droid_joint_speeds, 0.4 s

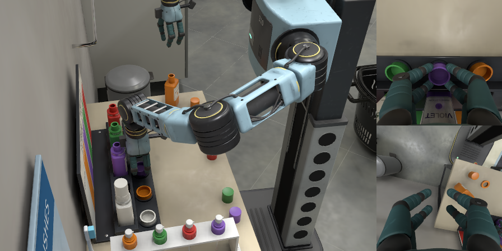R joints 112 86 -110 136 92 -90 -58, 336 -294 1000, 0 0 -100, -32 95 0, 28, tips 19 -22 131, 19 22 131, -19 22 131, -19 -22 131. L joints 82 35 -107 92 -98 69 153, 478 141 836, 0 0 -100, -6 100 0, 22, tips 19 19 130, 19 -18 131, -19 -18 130, -19 18 131. Torso joints 721. Base. Camera 460 1059 1789, -10 -75 -66, -99 13 0

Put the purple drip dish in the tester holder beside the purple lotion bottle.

[0.00, 0.00, 0.00, 0.00, 0.00, 0.00, 0.00, 0.75, 0.000, 0.000, 0.000, 0.000, 0.000, 0.000, 0.000, 0.000, 0.000, 0.000, 0.000, 0.000, -0.03, -0.02, -0.01, -0.03, -0.02, -0.02, 0.00, 0.94, 0.000, 0.000, 0.000, 0.000, 0.000, 0.000, 0.000, 0.000, 0.000, 0.000, 0.000, 0.000, 0.000, 0.000, 0.000, 0.000]
